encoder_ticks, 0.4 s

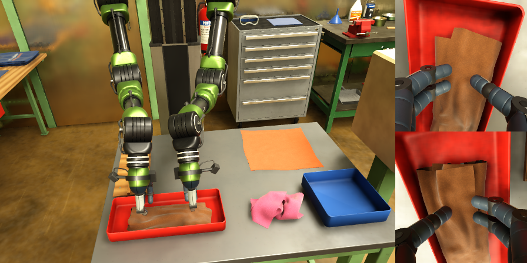R joints -17 44 50 -11 -57 -162, 752 -33 915, -3 0 -100, -100 -3 3, 25, tips 0 -20 144, 12 21 145, -12 22 145. L joints -12 37 63 -15 -62 -156, 739 104 916, 0 0 -100, 99 15 0, 23, tips 0 20 144, 12 -20 145, -12 -20 145. Torso joints 658. Base. Camera 1353 162 1560, -84 -4 -54, -3 100 -4
1853,2547,2620,1919,1398,210,25,0,-20,144,12,21,145,-12,22,145,1907,2467,2762,1873,1343,270,23,0,20,144,12,-20,145,-12,-20,145,658,0,0,2048

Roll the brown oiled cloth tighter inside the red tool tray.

1853,2554,2560,1911,1450,223,31,0,-24,145,12,23,146,-12,23,146,1907,2466,2717,1866,1387,284,33,0,26,146,12,-25,146,-12,-25,147,658,0,0,2048
